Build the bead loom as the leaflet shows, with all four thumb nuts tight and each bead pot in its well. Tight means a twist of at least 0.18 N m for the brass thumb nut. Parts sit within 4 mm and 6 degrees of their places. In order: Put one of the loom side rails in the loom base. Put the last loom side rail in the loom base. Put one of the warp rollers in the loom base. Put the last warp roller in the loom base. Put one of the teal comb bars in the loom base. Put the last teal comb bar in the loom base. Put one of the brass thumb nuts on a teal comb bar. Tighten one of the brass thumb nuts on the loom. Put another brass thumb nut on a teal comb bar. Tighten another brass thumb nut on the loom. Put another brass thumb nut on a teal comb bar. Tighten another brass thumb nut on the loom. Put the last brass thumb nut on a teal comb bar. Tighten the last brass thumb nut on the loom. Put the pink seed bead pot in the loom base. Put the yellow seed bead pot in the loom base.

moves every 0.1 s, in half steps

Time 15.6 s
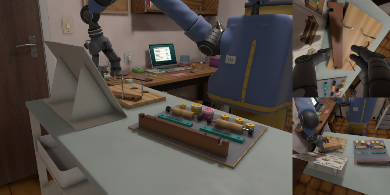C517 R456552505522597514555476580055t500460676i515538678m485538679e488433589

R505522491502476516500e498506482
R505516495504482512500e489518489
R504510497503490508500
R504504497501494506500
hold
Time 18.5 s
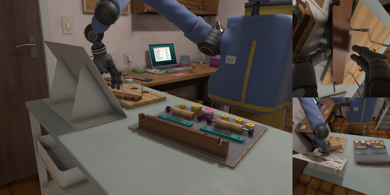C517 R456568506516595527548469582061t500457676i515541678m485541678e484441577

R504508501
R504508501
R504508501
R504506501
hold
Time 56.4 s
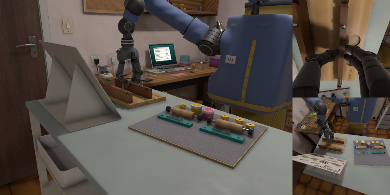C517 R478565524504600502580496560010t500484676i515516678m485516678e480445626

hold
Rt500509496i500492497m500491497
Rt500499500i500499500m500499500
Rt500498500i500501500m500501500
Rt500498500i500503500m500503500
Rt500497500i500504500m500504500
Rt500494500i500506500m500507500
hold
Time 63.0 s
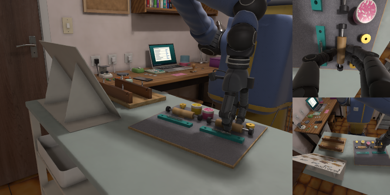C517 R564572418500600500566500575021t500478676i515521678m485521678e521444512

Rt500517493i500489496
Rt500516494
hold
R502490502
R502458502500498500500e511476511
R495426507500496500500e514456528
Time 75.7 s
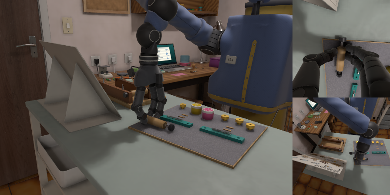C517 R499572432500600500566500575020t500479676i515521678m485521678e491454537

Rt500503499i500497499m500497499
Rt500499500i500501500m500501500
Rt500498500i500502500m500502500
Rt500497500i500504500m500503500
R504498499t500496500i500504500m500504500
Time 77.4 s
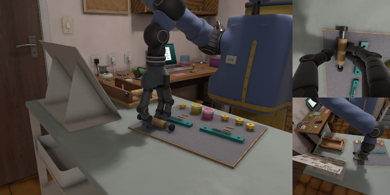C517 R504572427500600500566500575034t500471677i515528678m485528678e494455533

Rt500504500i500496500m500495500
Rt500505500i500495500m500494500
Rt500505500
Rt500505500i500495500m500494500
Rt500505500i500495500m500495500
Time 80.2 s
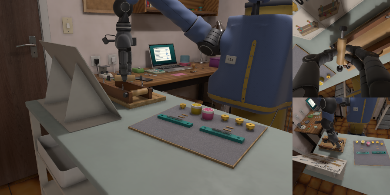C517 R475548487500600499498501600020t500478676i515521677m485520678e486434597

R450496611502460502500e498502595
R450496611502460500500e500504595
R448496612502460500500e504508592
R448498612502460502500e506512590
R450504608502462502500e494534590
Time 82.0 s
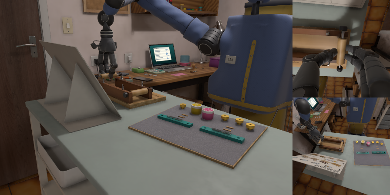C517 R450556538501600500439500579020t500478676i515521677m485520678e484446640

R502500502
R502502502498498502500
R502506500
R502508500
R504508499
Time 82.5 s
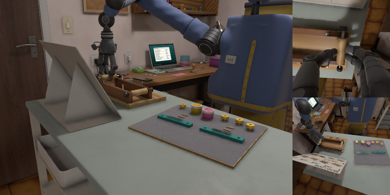C517 R450558538499600499438500578020t500478676i515521677m485520678e483447641

R504508499
R504508501
R502508502
R502508500
R502508498
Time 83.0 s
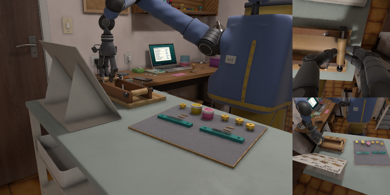C517 R450561538499600499438500578020t500478676i515521677m485520678e482448641

R502508500
R504508499
R504506499
hold
hold
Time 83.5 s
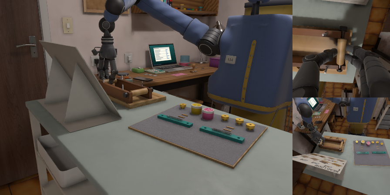C517 R450563538499600499438500578020t500478676i515521678m485520678e481450641

Rt500515494i500489496
R502498500t500507499i500496500m500495499
Rt500484507i500514504m500519506
Rt500457508i500543506m500539506
Rt500437502i500561502m500554503
Rt500447495i500546499m500545497
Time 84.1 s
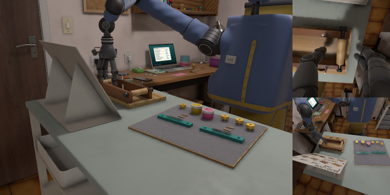C517 R450564538499600499438500578112t500430684i515567684m485562685e481450641

Rt500468492i500529494m500530495
Rt500486495i500516495m500521495
Rt500495498
R504494497t500500499i500501498m500503498
R512474484500504502500t500510500i500489500m500491499e507484489
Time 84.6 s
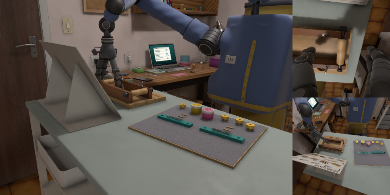C517 R451563538499600499438500579152t500410677i515587678m485587679e481450641

R526448466500512500500t500511499i500489500e511470476
R544440440500524500500t500511499i500489499m500490499e508466455
R560448417500532500500t500509499i500490499m500490499e503468433
R568460404500536500500t500507500i500489500m500489500e500472421
R570468400500538498500t500506500i500488500m500489500e499478415
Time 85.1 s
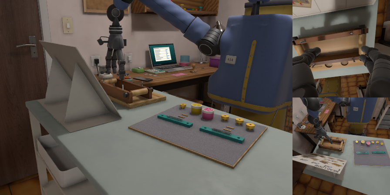C517 R462551521498600499458500591122t500425677i515570678m485571678e484440626

R572480400500538498500t500506500i500487500m500488500e496484412
R573490400498538498500t500507500i500488500m500489500e494492410
R573496398498540498500t500508500i500488500m500488500e496496408
R571498398498540498500t500509500i500488500m500488500e497500404
R573500398498538498500t500509500i500488496m500488499e501502401
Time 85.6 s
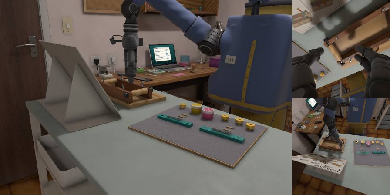C517 R483549491499600500497500600091t500437677i515550678m485552678e485436600

R573500398498538498500t500509500i500488490m500488493
R573504398498540500500t500509500i500487484m500488488
R572508400498540500500t500509500i500488486m500487484
R572516400498538498500t500510497i500489491m500489488e512518395
R572522400498538498500t500512490i500490496m500490493e514522395
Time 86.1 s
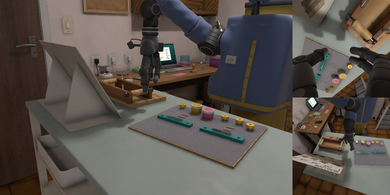C517 R502552463499600500534500594057t500452675i515531661m485532661e488437571

R572524400498538500500t500512486i500494499m500491498e516528393
R570528402498538500500t500512485i500495500m500494499e518532395
R568528404498536500500t500511490i500495500m500495500e523534398
R565528409498534500500t500508495m500495500e524536404
R548536435498526498500t500507499e513538428
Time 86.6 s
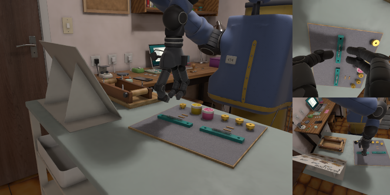C517 R518559439499600501561500579033t500468658i515523660m485524660e495444543

R526542466498514498500t500505500
R509534491t500506500
R502520500t500503500i500499500
R502506500
R504500499m500499500
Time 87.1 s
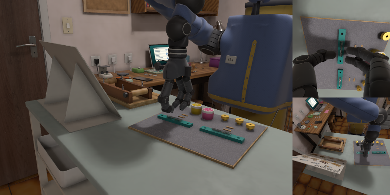C517 R522567435500600500566500575024t500475659i515521660m485522660e494450537

Rt500503499i500497499m500497499
Rt500501500i500500501m500499500
Rt500502500i500501500m500501500
hold
Ri500501500
hold
R502500500
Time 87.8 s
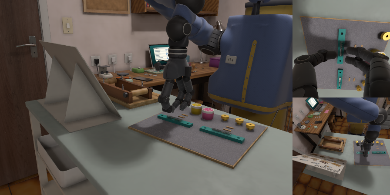C517 R522567435500600500566500575022t500477658i515522660m485522660e494450537

R500518500
R500538500
R500542500
R502530500
R502514500
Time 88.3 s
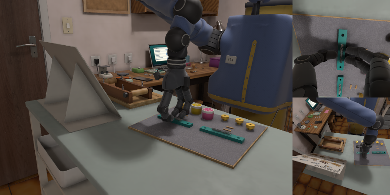C517 R521575435500600500566500575022t500477658i515522660m485522660e492455535

hold
hold
Rt500503500i500498500m500498500
Rt500505500i500495500m500495500
Rt500505500
Rt500504500i500495500m500495500
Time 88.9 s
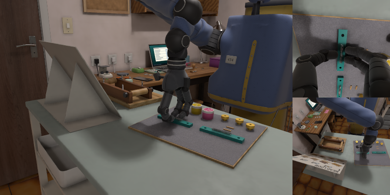C517 R521575435500600500566500575015t500481658i515518660m485518660e492455535

Rt500498500i500499500m500499500
Rt500500499i500499499m500499499
Rt500502498i500498498m500497498
Rt500505498i500496498m500496498
hold
hold
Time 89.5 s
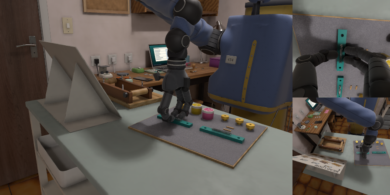C517 R521575435500600500566500575014t500480658i515517660m485517660e492455535

R502474500
R501448504502498502500
R491428521500486502500t500505497e512454531
R479424541500472500500e505448554
R465444559500460500500e493458566
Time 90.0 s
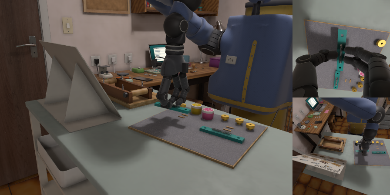C517 R518562439499600500558501582014t500480659i515517660m485517660e494446543

R459472570502452500500
R455486574502450500500
R457484574502450500500
R457484574502450500500e488478574
R457482574502448500500
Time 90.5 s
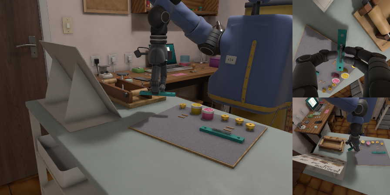C517 R506557459500600500515500599014t500480659i515517660m485517660e489439564

R458482576502448500500
R455484574502450500500
R455484574500450502500e496484573
R457484574500450502500e500482573
R459484572502450500500
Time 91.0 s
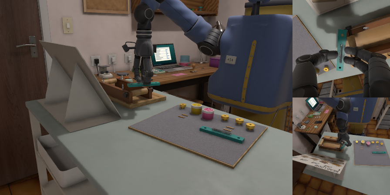C517 R494553480500600499467500594014t500480659i515517660m485517660e488434585

R460488566502454500500
R469496553502464500500
R479498537502474502500
R489502522502484502500
R495502511500492502500
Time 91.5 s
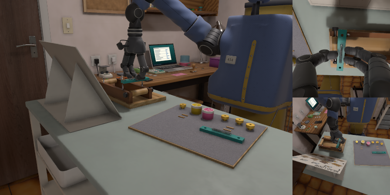C517 R486553492500600500440500580014t500480659i515517660m485517660e487433598

R501502506
R502498502502500500500
hold
hold
hold
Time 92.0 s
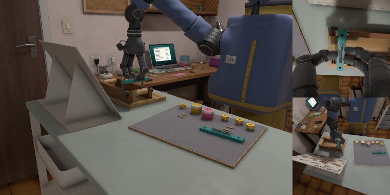C517 R485553493500600501439499579014t500480659i515517660m485517660e487433598

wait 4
R502498502
R499500506
R495500509
R495500509
R497500508
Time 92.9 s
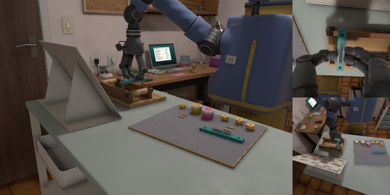C517 R484554494500600501439499579014t500480659i515517660m485517660e486434599

R497500508
R497500508
R497502506e485518512
R499504504e483524508
R502508502e484522504
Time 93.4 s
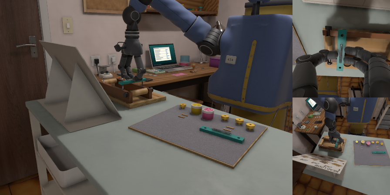C517 R483555496500600500439500579014t500480659i515517660m485517660e484436602

R504508499e486518502
R504508499e486518500
R502508500e490514499
R502510500e492510499
R502510500
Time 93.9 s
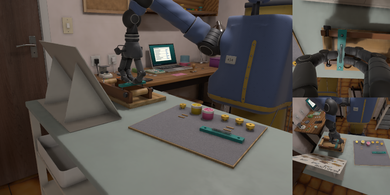C517 R483558497500600501439499579014t500480659i515517660m485517660e482440601

R502508500
R504508499
R504508499
R502508500
R502506500
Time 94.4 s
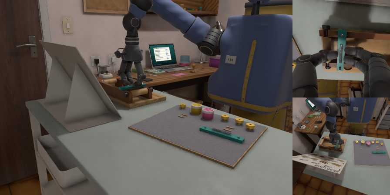C517 R483561496500600501439499579014t500480659i515517660m485517660e481441600

hold
R502496500
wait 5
Rt500503498i500498499m500498499
Rt500501500i500499500m500499500
Rt500498500i500501500m500501500
Rt500497500i500503500m500503500
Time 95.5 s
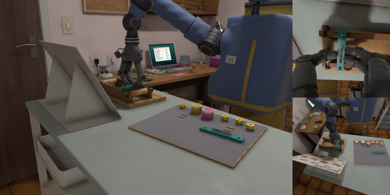C517 R483561496500600501439499579015t500480659i515518660m485518660e481441600

Rt500496500i500504500m500504500
Rt500498500
hold
hold
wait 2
R512466486498504500500
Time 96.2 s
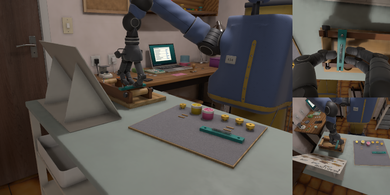C517 R483561496500600501440499580022t500477659i515521660m485521660e481441600

R528442470498512500500
R553458441500526500500
R571494414500538500500e510496408
R579514399500544500500
R581516398500544500500
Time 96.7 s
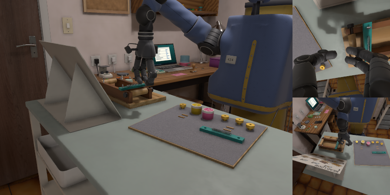C517 R499556476499600500466499594022t500477659i515521660m485521660e485438583

R582514402500542500500
R582512402498542500500e518518395
R582514402498544500500e523518396
R582514402498544500500e525524396
R582514402498544500500e527528396
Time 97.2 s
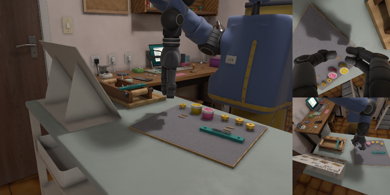C517 R520560450499600501507499600022t500477659i515521660m485521660e491442553

R582514402498542500500e533530397
R582512400498542500500e539532398
R582514402498544500500e543534399
R582514402498544500500e547536401
R580514405498542500500e562520407
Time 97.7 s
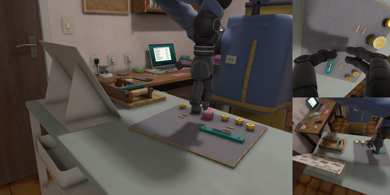C517 R540564426500600501542499591022t500477659i515521660m485521660e504450525

R569512414498536500500e570504422
R559508430496530501500e558508436
R542506450496522501500
R524504471498514500500
R512500486
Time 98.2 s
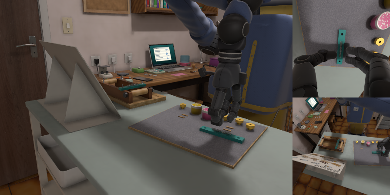C517 R553567409500600501564500577022t500477659i515521660m485521660e518452509

R505498495498502500500
hold
hold
hold
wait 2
R500498502
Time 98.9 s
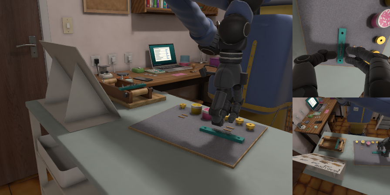C517 R554567408500600500565500576022t500477659i515521660m485521660e518452509

hold
R500498502
hold
hold
R500520502500502500500
R500542502500504500500
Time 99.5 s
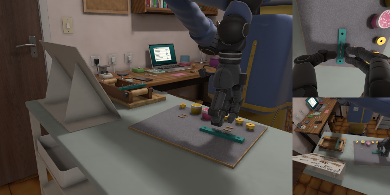C517 R553567408500600500565501576022t500477659i515521660m485521660e517453509

R500542500
R500528500
R502512502
hold
hold
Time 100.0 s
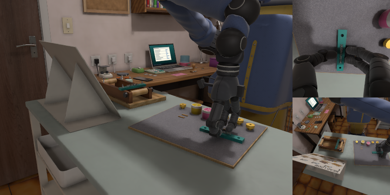C517 R553575408500600500566500575022t500477659i515521660m485521660e515458507

Rt500506500i500496500m500496500
Ri500495500m500495500
Rt500506500i500495500m500495500
Rt500504500i500495500m500495500
Rt500500499i500499499m500499499
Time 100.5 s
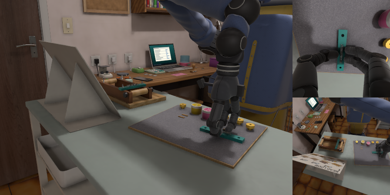C517 R553575408500600500566500575014t500481660i515518661m485518661e515458507

Rt500502498i500497498m500497498
Rt500504496i500496497m500496497
hold
Rt500505497i500496498m500496498
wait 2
R502472500
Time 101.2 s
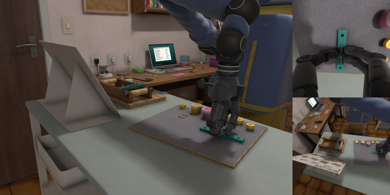C517 R553575408500600500566500575014t500481659i515518660m485518660e515458507

R499446504
R483428524500492500500e499454534
R464430549500484500500
R443448576500476500500
R429472592502470500500
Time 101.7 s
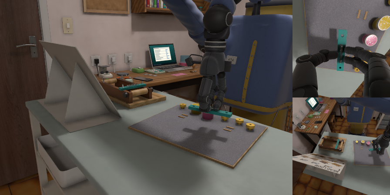C517 R546560418500600499557501582014t500481659i515518660m485518660e511446520

R424484597502468500500e444474592
R424486597502468500500e448474594
R426486597502468500500e452476595
R426486597502468500500e456480597
R426486597502468500500e460484598
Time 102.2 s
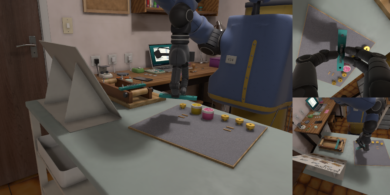C517 R523557447500600499527501596014t500481659i515518660m485518660e496439547

R426484597502468500500e467484599
R426484597502468502500
R426484597502468502500
R428484596502468500500
R426484597502468500500e483492601
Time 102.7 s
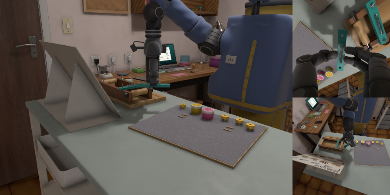C517 R504553471500600499500501600014t500481659i515518660m485518660e488436576

R426486597502468502500e491490598
R428486596502468502500e490496596
R428492596502468502500e490502594
R426496597502468502500e492506594
R426498597502468502500e494510592
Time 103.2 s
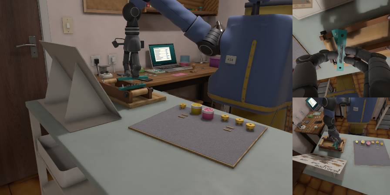C517 R483551497500600499470501595014t500481659i515518660m485518660e485435604

R426500597502468502500e495514587
R426502595502468502500e497514583
R431504590502470500500e500516577
R443502574502476502500e502514560
R459500556502482502500e502512542
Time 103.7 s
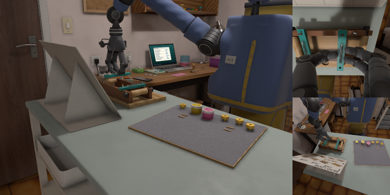C517 R463553523500600499443501582014t500481659i515518660m485518660e485439627

R474498534502488502500e499508524
R486498518502494502500e498504512
R495498507e499502504
hold
hold
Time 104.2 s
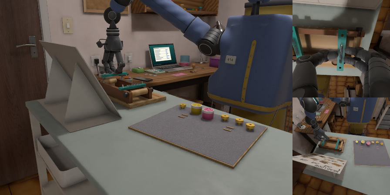C517 R459553527500600500440500580014t500481659i515518660m485518660e485439630

hold
R504496499
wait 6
R504496499
hold
R504496499500498500500
hold
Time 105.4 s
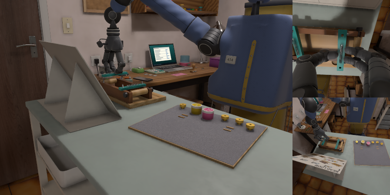C517 R460553527500600500439500579014t500481659i515518660m485518660e486439630

hold
hold
R498498502
R495500505
R495500509
R495500509
